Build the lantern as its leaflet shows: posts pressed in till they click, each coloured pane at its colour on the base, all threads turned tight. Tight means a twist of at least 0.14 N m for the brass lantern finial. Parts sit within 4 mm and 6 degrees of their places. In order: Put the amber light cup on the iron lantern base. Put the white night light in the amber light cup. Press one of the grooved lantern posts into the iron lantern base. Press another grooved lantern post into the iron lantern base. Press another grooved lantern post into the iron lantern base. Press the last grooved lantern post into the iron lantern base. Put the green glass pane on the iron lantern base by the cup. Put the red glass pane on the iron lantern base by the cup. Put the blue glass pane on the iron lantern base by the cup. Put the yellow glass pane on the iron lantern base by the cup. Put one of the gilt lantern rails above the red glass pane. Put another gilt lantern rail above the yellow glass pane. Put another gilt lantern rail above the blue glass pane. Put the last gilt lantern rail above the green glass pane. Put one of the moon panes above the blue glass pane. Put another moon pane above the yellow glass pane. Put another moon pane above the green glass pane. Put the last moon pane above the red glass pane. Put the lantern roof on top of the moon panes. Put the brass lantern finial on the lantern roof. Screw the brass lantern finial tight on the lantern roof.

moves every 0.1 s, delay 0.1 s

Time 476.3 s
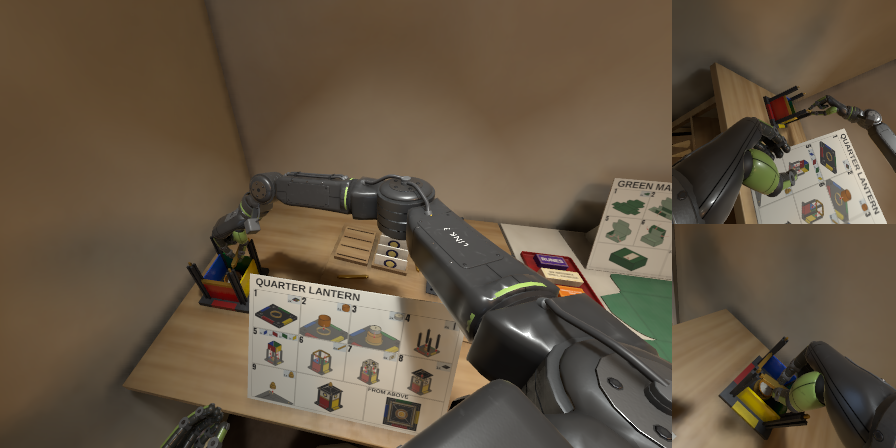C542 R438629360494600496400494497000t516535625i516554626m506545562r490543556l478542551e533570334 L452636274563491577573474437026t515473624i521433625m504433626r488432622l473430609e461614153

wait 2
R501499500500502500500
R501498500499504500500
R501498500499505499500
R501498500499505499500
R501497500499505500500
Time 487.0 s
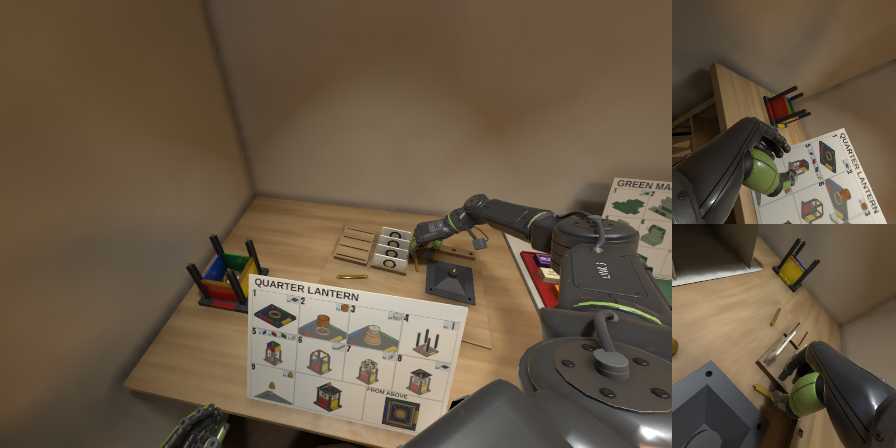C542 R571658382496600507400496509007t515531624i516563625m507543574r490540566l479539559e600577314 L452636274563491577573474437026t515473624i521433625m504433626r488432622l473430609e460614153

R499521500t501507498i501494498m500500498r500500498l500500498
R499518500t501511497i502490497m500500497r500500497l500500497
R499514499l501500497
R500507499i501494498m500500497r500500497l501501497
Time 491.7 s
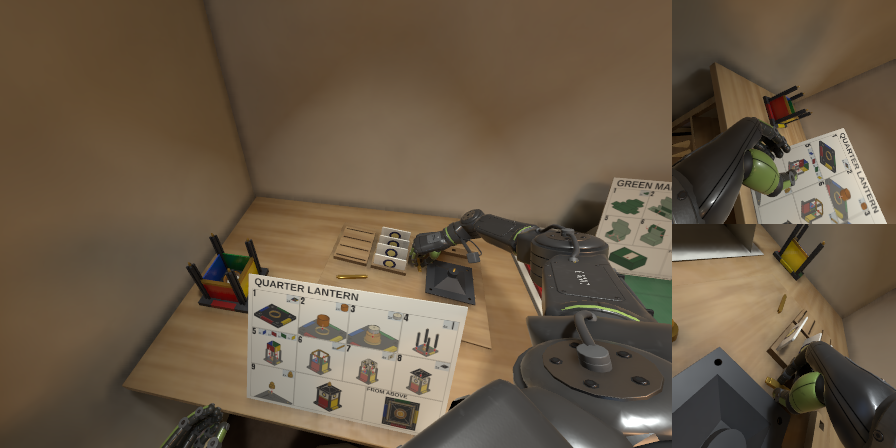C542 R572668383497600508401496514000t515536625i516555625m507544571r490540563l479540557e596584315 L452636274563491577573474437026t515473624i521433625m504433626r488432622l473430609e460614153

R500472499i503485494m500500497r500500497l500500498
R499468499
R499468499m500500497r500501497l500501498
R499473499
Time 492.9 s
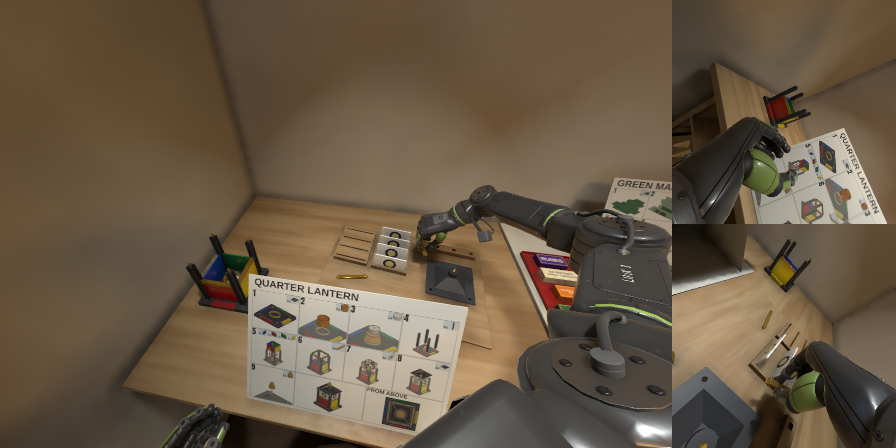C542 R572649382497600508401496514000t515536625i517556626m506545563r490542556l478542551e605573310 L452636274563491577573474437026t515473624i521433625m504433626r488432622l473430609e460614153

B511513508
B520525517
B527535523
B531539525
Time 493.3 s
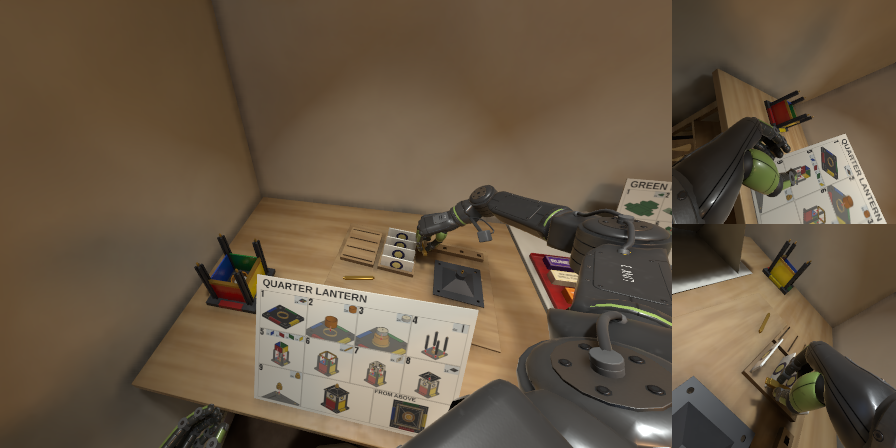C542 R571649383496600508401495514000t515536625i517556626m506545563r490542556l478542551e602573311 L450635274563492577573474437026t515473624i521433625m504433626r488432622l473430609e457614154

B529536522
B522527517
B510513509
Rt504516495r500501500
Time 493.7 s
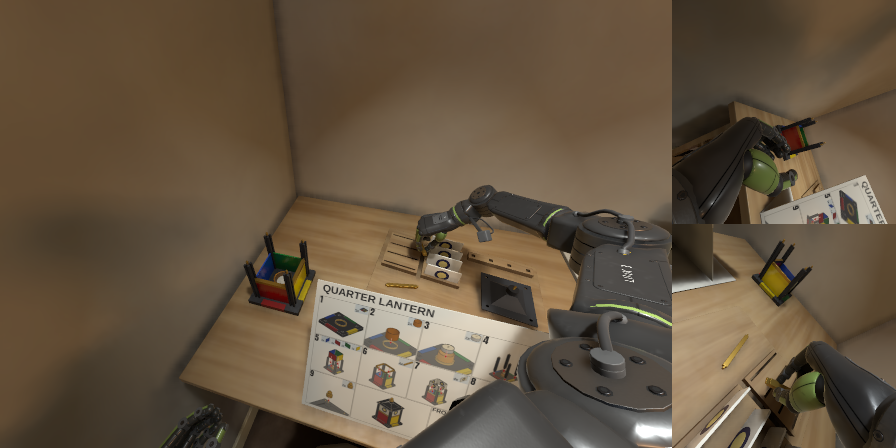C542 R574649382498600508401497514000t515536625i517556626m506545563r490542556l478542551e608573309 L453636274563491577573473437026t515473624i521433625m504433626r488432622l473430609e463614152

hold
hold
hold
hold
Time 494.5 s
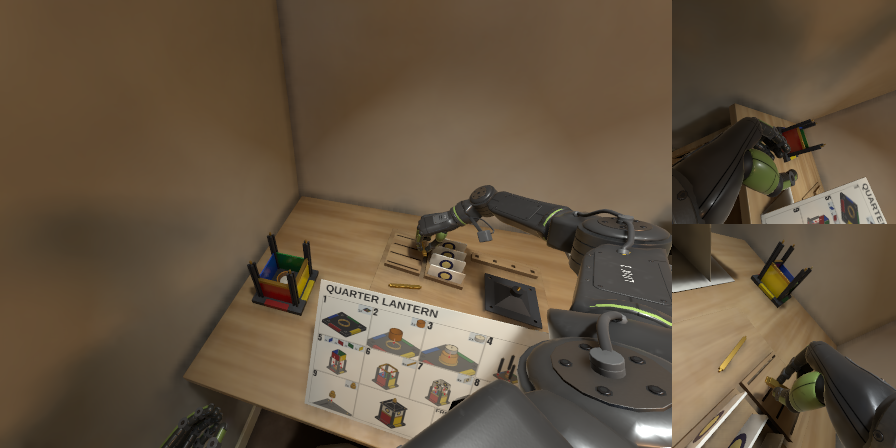C542 R572649382497600508401496514000t516536625i517556626m506545563r490542556l478542551e606573310 L452636274563491577573474437026t515473624i521433625m504433626r488432622l473430609e460614153

R492500497
R483501495500501500500
R475502492
R470503490500501500500
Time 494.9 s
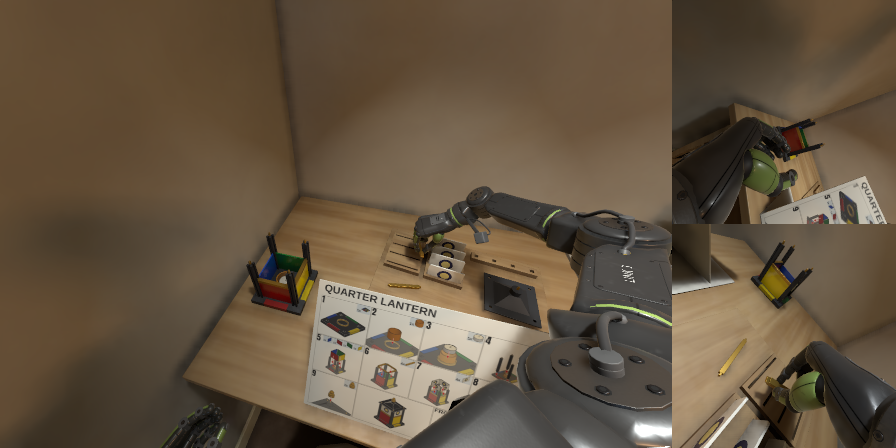C542 R569650381497600508401495515000t516536625i517556626m506545563r490542556l478542551e605573310 L452636274563491577573474437026t515473624i521433625m504433626r488432622l473430609e460614153

R463504488500502500500
R457505486500502500500
R454506485500502500500
R452506485501502500500
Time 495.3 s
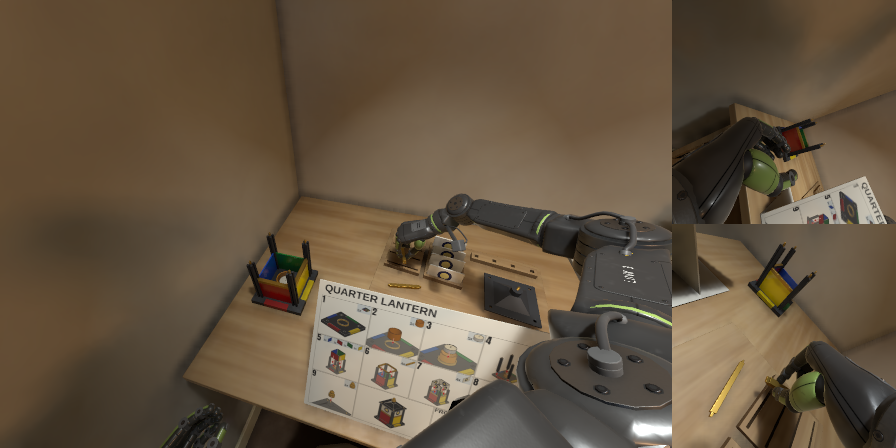C542 R553652377497600508402496517000t516536625i517556626m506545563r490542556l478542551e606573310 L452636274563491577573474437026t515473624i521433625m504433626r488432622l473430609e460614153

R453506485501503500500e491501509
R453506485
R454505485500502500500
R457506486500502500500
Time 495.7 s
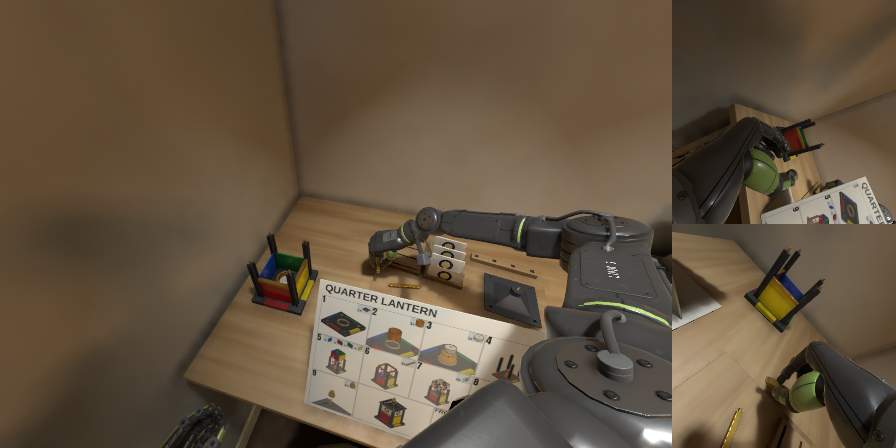C542 R533655371498600509402496520000t516536625i517556626m506545563r490542556l478542551e602574313 L452636274563491577573474437026t515473624i521433625m504433626r488432622l473430609e460614153

R465508489500502501500
R473511491
R485513494500501500500
R494512497
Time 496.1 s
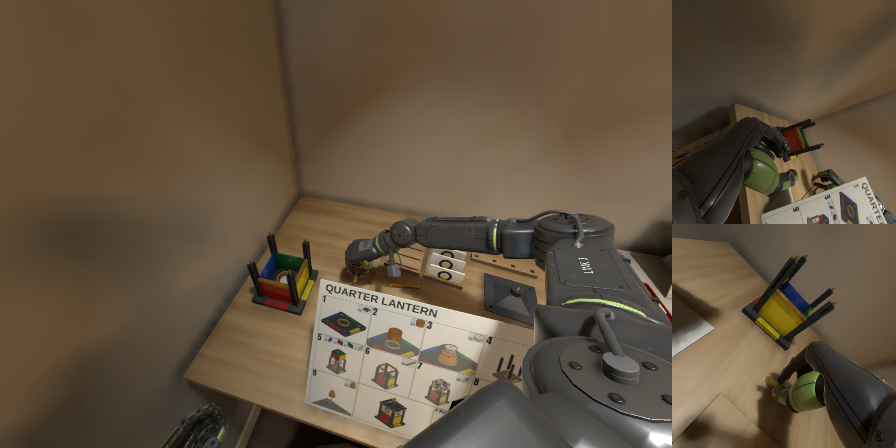C542 R518659366497600508403495523000t516536625i517556626m506545563r490542556l478542551e596577318 L452636274563491577573474437026t515473624i521433625m504433626r488432622l473430609e460614153

R498506499
hold
hold
hold
hold
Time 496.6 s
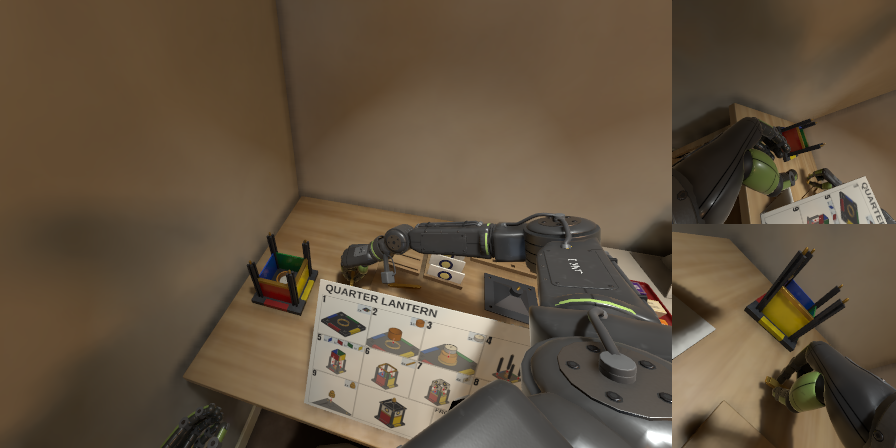C542 R516663365498600508403496523000t516536625i517556626m506545563r490542556l478542551e594579319 L452636274563491577573474437026t515473624i521433625m504433626r488432622l473430609e460614153

R500505500
R501511501
R500513500e495504502
R500511500
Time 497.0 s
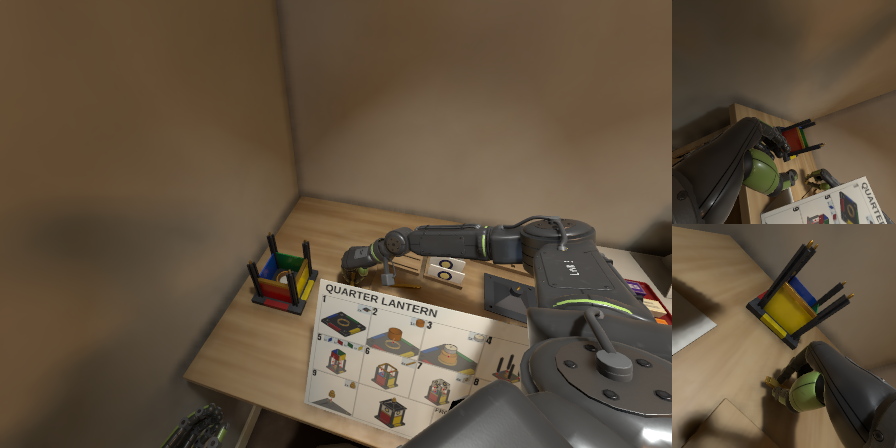C542 R516666366498600508403496524000t516536625i517556626m506545563r490542556l478542551e593581319 L452636274563491577573474437026t515473624i521433625m504433626r488432622l473430609e460614153

R499508500
R500507500
R500504500
hold
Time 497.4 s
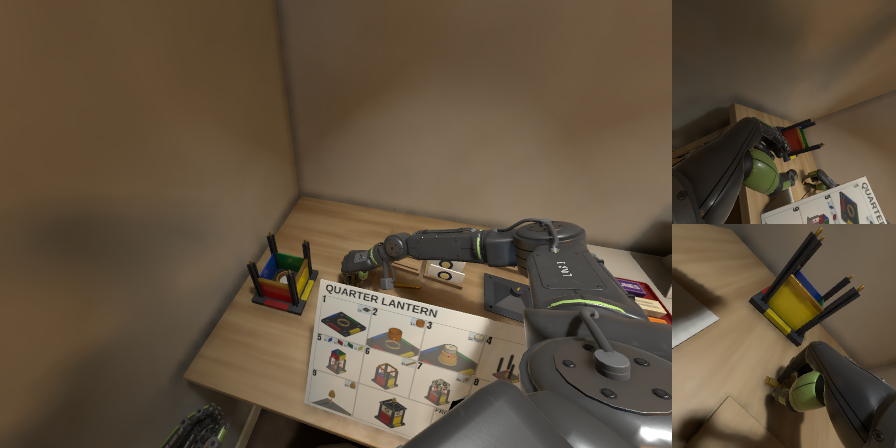C542 R517670366498600508403496523000t516536625i517556626m506545563r490542556l478542551e592582319 L452636274563491577573474437026t515473624i521433625m504433626r488432622l473430609e460614153

R499499499
hold
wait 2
R499500500
R499501500
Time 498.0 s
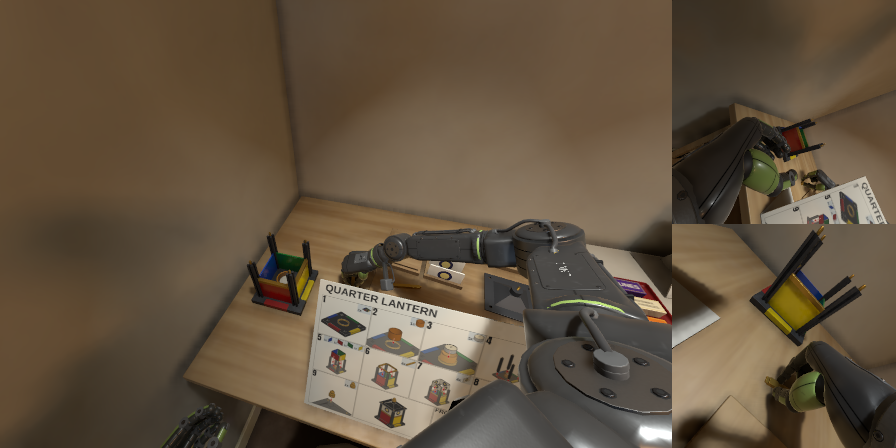C542 R517670366498600509403496523000t516536625i517556626m506545563r490542556l478542551e591583319 L452636274563491577573474437026t515473624i521433625m504433626r488432622l473430609e460614153

hold
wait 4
Rt501508498i500493498
Rt501500500i500499500
Rt500498500i500502500
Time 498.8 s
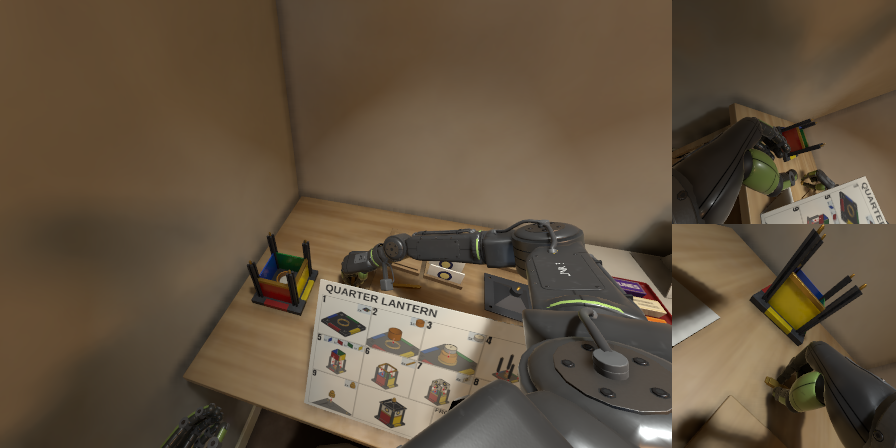C542 R516671366498600509403496523000t516536625i517556626m506545563r490542556l478542551e591583319 L452636274563491577573474437026t515473624i521433625m504433626r488432622l473430609e460614153

Rt500495500i500503500
Rt500491500i500509499m500500502r500499502l500499501
Rt500490500i499509499m500499505r500497503l500500503
Rt499491499i498506499m500499504r500498506l500499503
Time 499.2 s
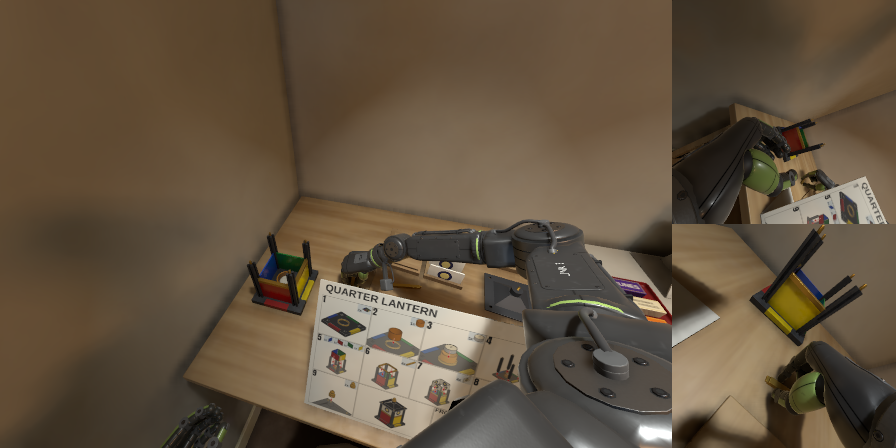C542 R516671366498600509403496523003t516534625i517559626m506545563r490542556l478542551e591583319 L452636274563491577573474437026t515473624i521433625m504433626r488432622l473430609e460614153

Rt499493499m500499507r500499504l501498506
R500497499m500500506r500500503
R500491499t499498500r500500502l500500503
R499484500t500502501r500500502l500500502
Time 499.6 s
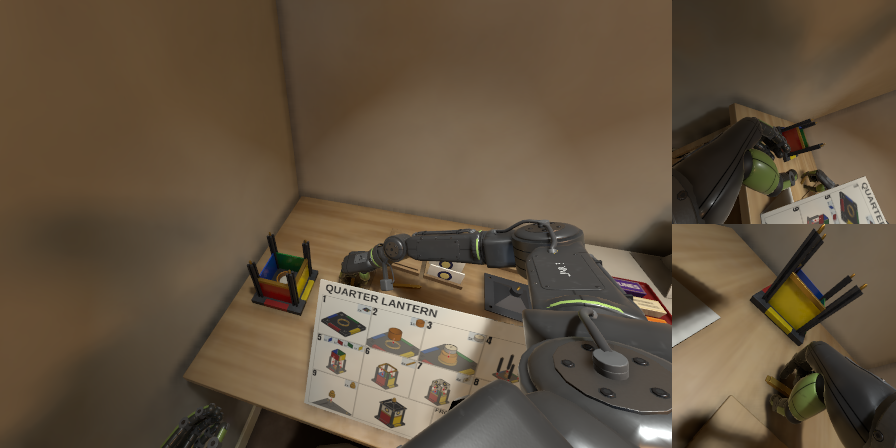C542 R517670366498600508403496523016t515524624i515567625m507543571r490540562l479539557e591583319 L452636274563491577573474437026t515473624i521433625m504433626r488432622l473430609e460614153

R499480500t500504501m500500502r500500502
R499481499r500500502
R499484499r500500502l501500501
R500490500r500500502
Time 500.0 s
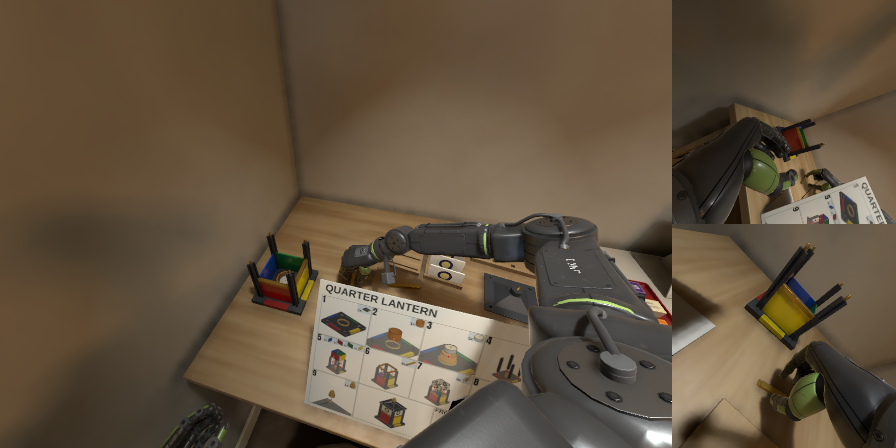C542 R516664366498600509403496524014t515526624i515567625m507543574r490540564l478539559e594579319 L452636274563491577573474437026t515473624i521433625m504433626r488432622l473430609e460614153

R499495500
hold
hold
Rt500501500
Rt515507500i500504501m499501503r500500501
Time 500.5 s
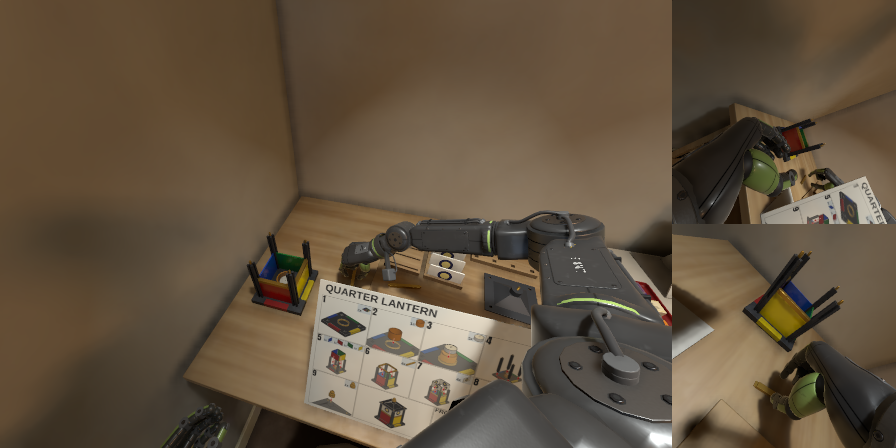C542 R517661366498600509403496523013t515527625i515567625m507543574r490540566l479539560e595578319 L452636274563491577573474437026t515473624i521433625m504433626r488432622l473430609e460614153

Rt539523492i500537498m498511532r500500517l500499506
Rt549542477i504559486m496554551r496527548l496506529
Rt536555461i509561477m497598530r492579546l488539544
Rt504557455i508539478m499598496r493598517l479576524
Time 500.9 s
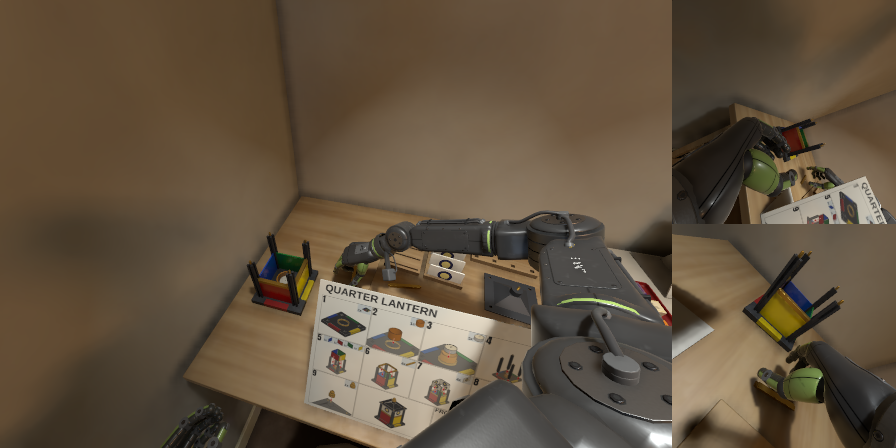C542 R516661366498600508403496523020t560556613i516611620m504570620r488548601l481541578e594578319 L452636274563491577573474437026t515473624i521433625m504433626r488432622l473430609e460614153

Rt491538469i508518487m502561477r496576488l483575498
Rt490519484i504508493m502513491l495546483
Rt495503499i499494506m501494505r500511491l501510493
Rt497487509i492464523m499457520r501483510l501495503
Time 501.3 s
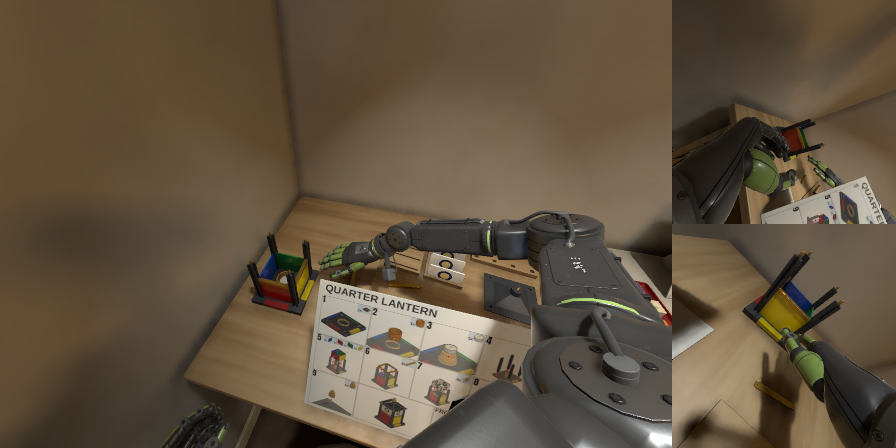C542 R516661366498600508403496523027t559602574i526640601m504648608r482639603l459618590e594578319 L452636274563491577573474437026t515473624i521433625m504433626r488432622l473430609e460614153

Rt490472514i491429527m500414502r504430514l505464515
Rt479459509i495424516m502407467r507403481l514430497
Rt469456498i499443502m503439450r506423455l516430468
Rt475467493i501472496r504467452l507457460
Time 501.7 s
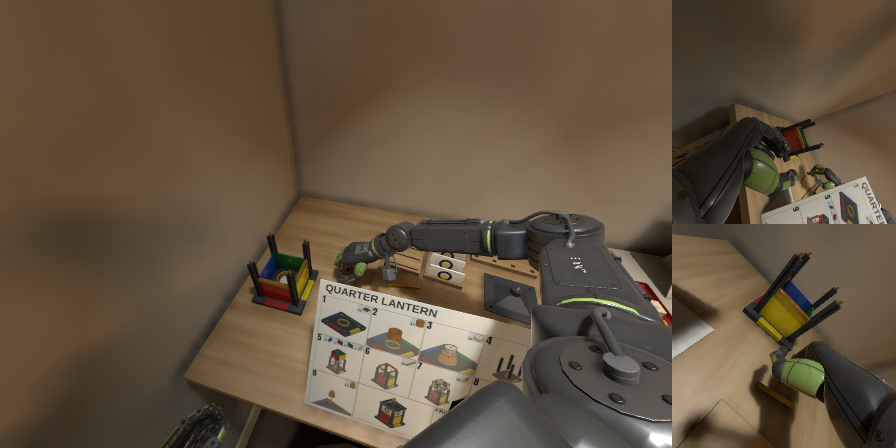C542 R517661366498600508403496523000t542571588i516567629m505552600r488555604l473564600e595578319 L452636274563491577573474437026t515473624i521433625m504433626r488432622l473430609e460614153

Rl505489470
Rt494494497i501496499m500499496r500500492
Rt498498499r500500497l501500495
R500499501500501502500t498499499l501500498
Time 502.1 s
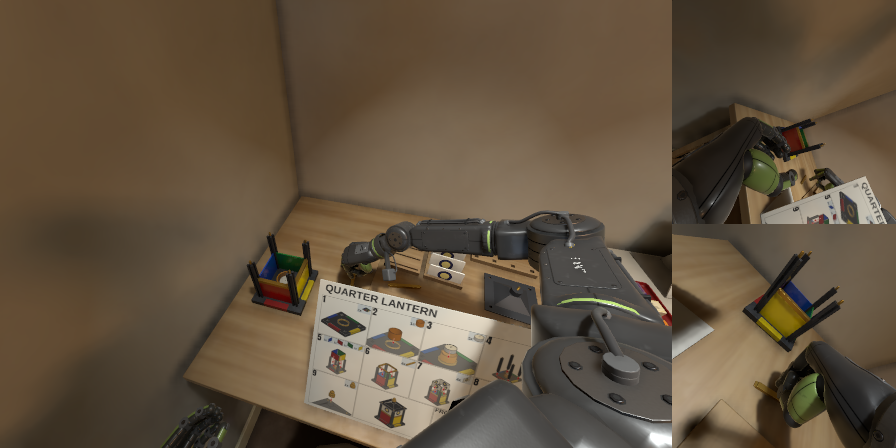C542 R517661366498600508403496523000t523545581i517549625m506544575r490540567l477539561e595578319 L452636274563491577573474437026t515473624i521433625m504433626r488432622l473430609e460614153

R501499504500501505500t499499499
R502499507499501508500t499500499
R503500508499502510500
R503500509499502510500
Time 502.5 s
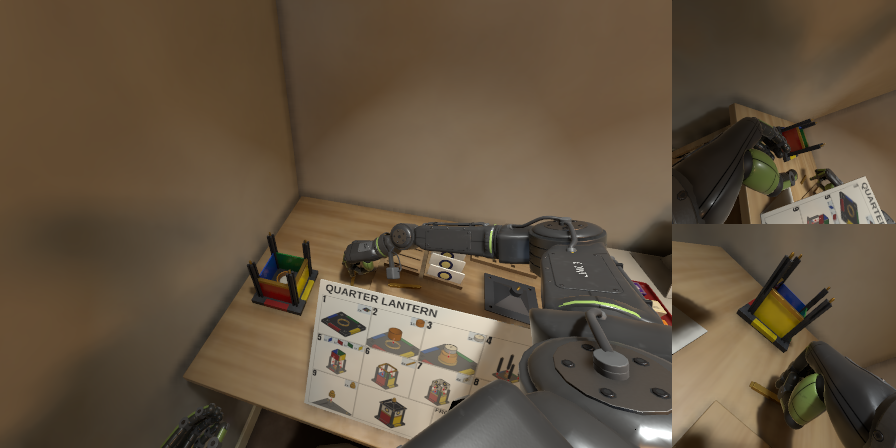C542 R517661368489599508404487525000t522544580i517548625m506543574r490540566l478539560e595580317 L452636274563491577573474437026t515473624i521433625m504433626r488432622l473430609e460614153

R503500508500502509500
R501499506500501507500
R501499504500501505500
R500499502
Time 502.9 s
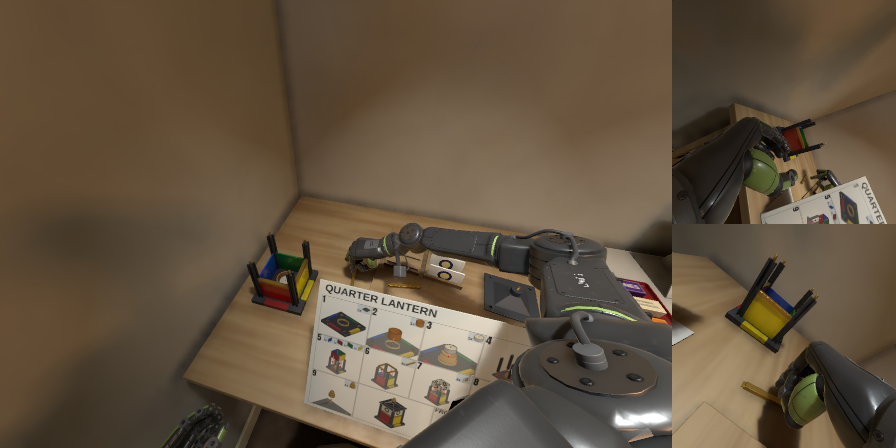C542 R518661371477597508407475528000t521545580i517548625m506543574r490540566l478539560e596585314 L452636274563491577573474437026t515473624i521433625m504433626r488432622l473430609e460614153

R499499501500500501500
hold
hold
R500499499
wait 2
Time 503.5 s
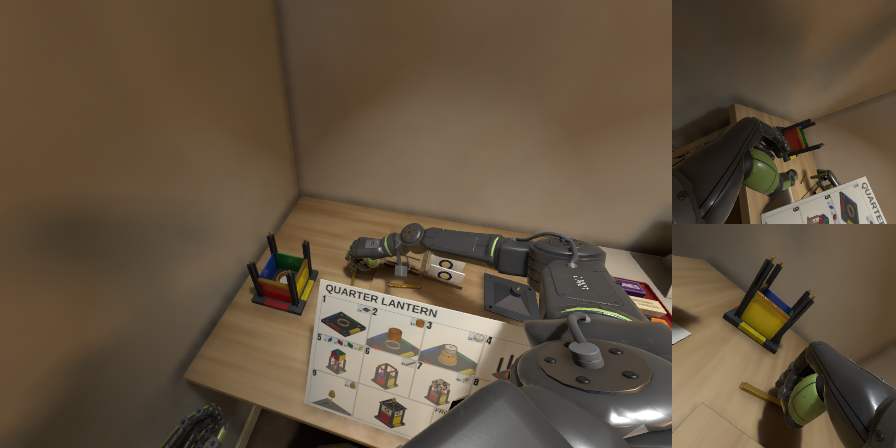C542 R518661372475597508408474528000t521545580i517548625m506543574r490540566l478539560e596587314 L452636274563491577573474437026t515473624i521433625m504433626r488432622l473430609e460614153

hold
R499502500499502497500
R498505500498503495500
R498506500498504493500
R498507500497505491500
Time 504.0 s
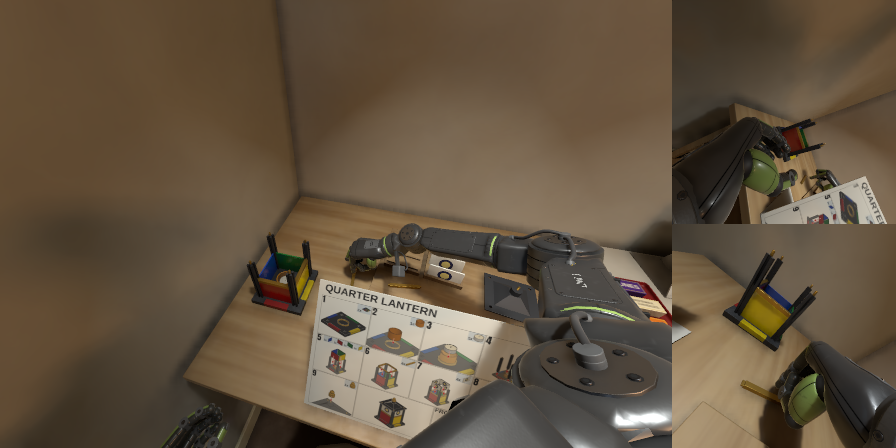C542 R518662372479597507407478530000t521545580i517548625m506543574r490540566l478539560e596586315 L452636274563491577573474437026t515473624i521433625m504433626r488432622l473430609e460614153

R498507501498505493500e491489511
R499508501499503495500
R500508500499502497500
R500508499
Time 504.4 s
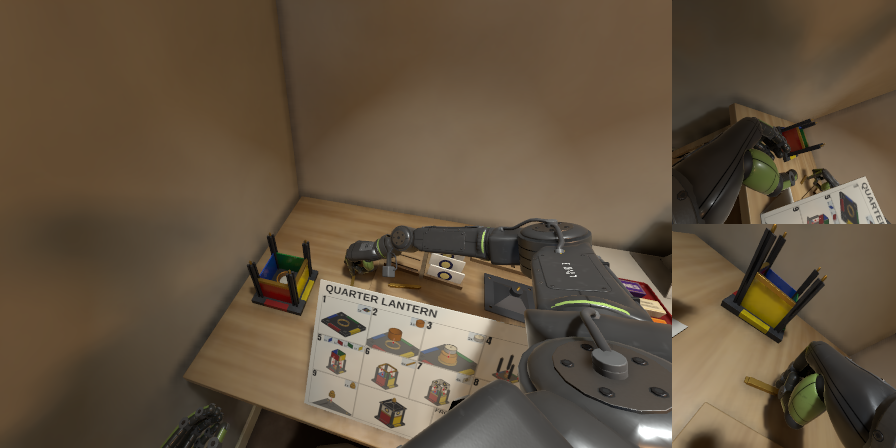C542 R518666372489599504408488537000t521545580i517548625m506543574r490540566l478539560e592582319 L452636274563491577573474437026t515473624i521433625m504433626r488432622l473430609e460614153

R500505499
hold
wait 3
R499500499
R499501500
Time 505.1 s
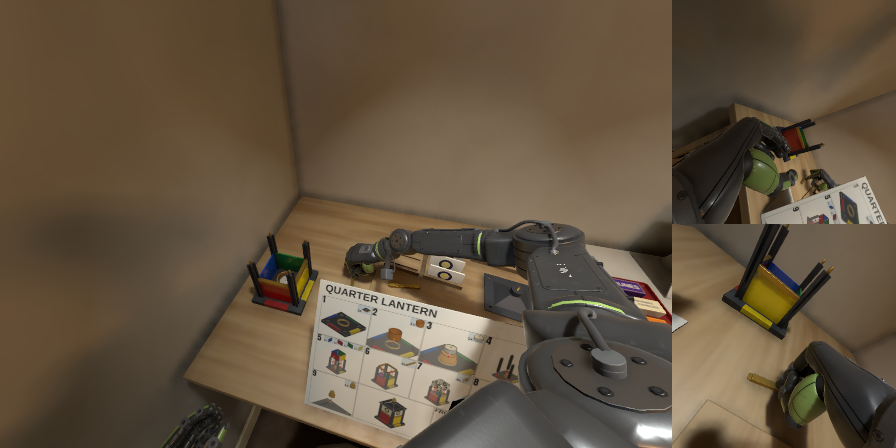C542 R518669372490599504408489538000t521545580i517548625m506543574r490540566l478539560e591583319 L452636274563491577573474437026t515473624i521433625m504433626r488432622l473430609e460614153

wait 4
Ri499500500
hold
hold
R497500500
R496500500
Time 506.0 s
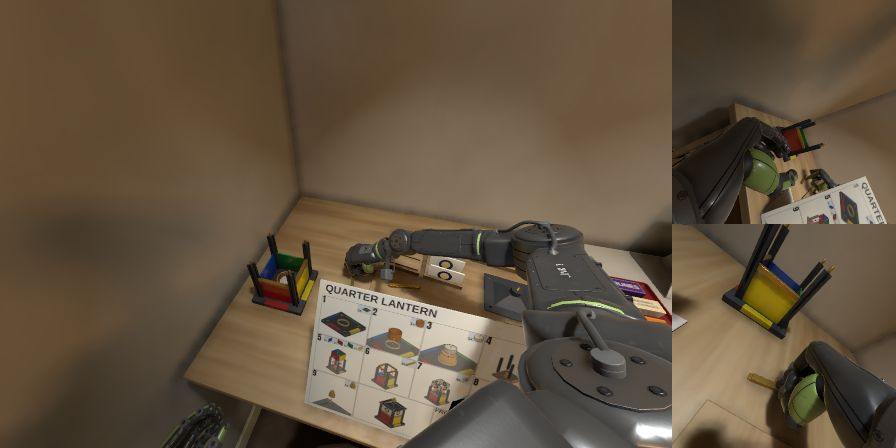C542 R518669372490599504408489538000t521545580i517548624m506543574r490540566l478539560e591584319 L452636274563491577573474437026t515473624i521433625m504433626r488432622l473430609e460614153

R495500500
R494500500i499501500
R494499501i500501500
R495499501
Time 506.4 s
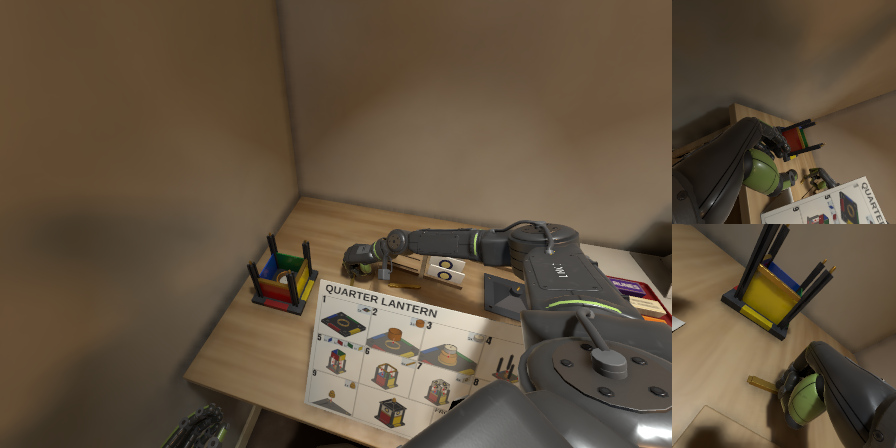C542 R517669372490599504408490538000t521544580i517547624m506543574r490540566l478539560e590584320 L452636274563491577573474437026t515473624i521433625m504433626r488432622l473430609e460614153

R495499500
R495498500
R495497501i500502501
R495495501
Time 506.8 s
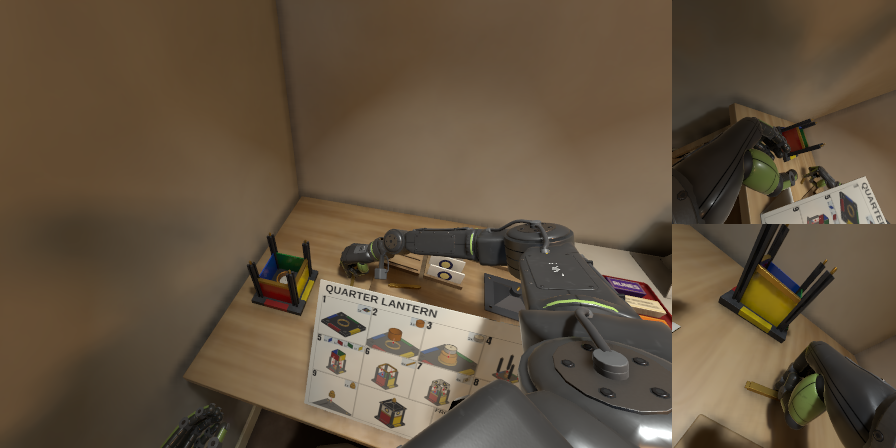C542 R515669373490599504408490538000t521544580i518546624m506543574r490540566l478539560e589584320 L452636274563491577573474437026t515473624i521433625m504433626r488432622l473430609e460614153

R496491500
R497487499
R498481499
R499479499
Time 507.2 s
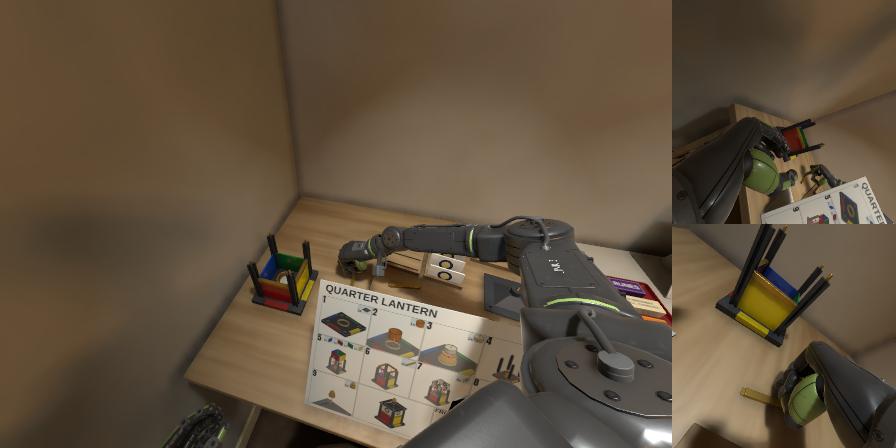C542 R513666373490599504408490538000t521544580i518548625m506543574r490540566l478539560e589582321 L452636274563491577573474437026t515473624i521433625m504433626r488432622l473430609e460614153

R499486500
R499495499
hold
hold
